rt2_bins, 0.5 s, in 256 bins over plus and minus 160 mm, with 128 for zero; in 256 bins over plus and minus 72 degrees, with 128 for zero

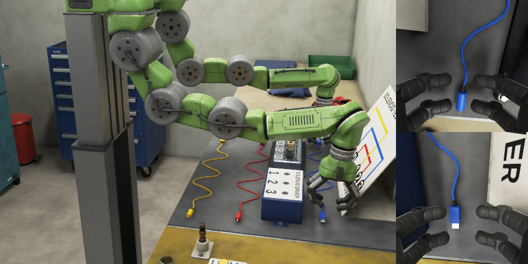R 613 -227 38, -11 0 -99, 99 -2 -11, 34, tips 18 -25 131, 18 24 130, -18 24 130, -18 -24 131. L 613 273 14, -1 0 -100, -100 -6 1, 24, tips 18 20 131, 18 -20 130, -18 -20 130, -18 19 130. Base. Camera 484 -1344 682, -19 91 -37, 98 20 -1

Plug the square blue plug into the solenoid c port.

0 129 107 127 128 118 126 136 128 123 133 128 134 134 128 134 134 128 122 134 128 128 112 128 127 128 219 128 125 128 128 131 128 128 131 128 128 125 128 128 128 128
